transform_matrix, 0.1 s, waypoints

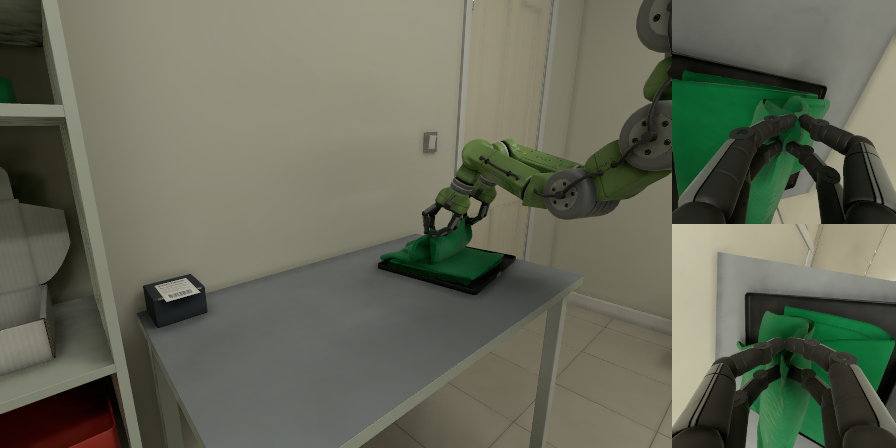R 590 -224 939, 43 -2 -90, -89 -15 -43, 0, tips 19 -6 143, 18 9 144, -18 8 145, -18 -9 146. L 580 -2 939, 42 5 -90, 88 22 42, 0, tips 18 23 145, 18 6 142, -18 -7 148, -18 9 148. Base. Camera 69 939 1232, 68 -69 -24, -71 -70 -2
right matrix: 0.128 -0.892 0.435 0.590 -0.988 -0.152 -0.021 -0.224 0.085 -0.427 -0.900 0.939; gripper: 0.000; thumb: 0.019 -0.006 0.143; index: 0.018 0.009 0.144; middle: -0.018 0.008 0.145; ring: -0.018 -0.009 0.146
left matrix: -0.223 0.877 0.425 0.580 0.973 0.225 0.047 -0.002 -0.055 0.424 -0.904 0.939; gripper: 0.000; thumb: 0.018 0.023 0.145; index: 0.018 0.006 0.142; middle: -0.018 -0.007 0.148; ring: -0.018 0.009 0.148
base: 0.000 0.000 0.000

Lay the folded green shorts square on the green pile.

right matrix: 0.127 -0.886 0.445 0.576 -0.988 -0.151 -0.018 -0.224 0.083 -0.438 -0.895 0.928; thumb: 0.018 0.011 0.134; index: 0.018 -0.018 0.128; middle: -0.018 -0.025 0.124; ring: -0.018 0.025 0.124
left matrix: -0.223 0.872 0.436 0.566 0.974 0.222 0.053 -0.002 -0.050 0.436 -0.899 0.928; thumb: 0.018 0.002 0.137; index: 0.018 0.033 0.122; middle: -0.018 0.031 0.121; ring: -0.018 -0.032 0.120
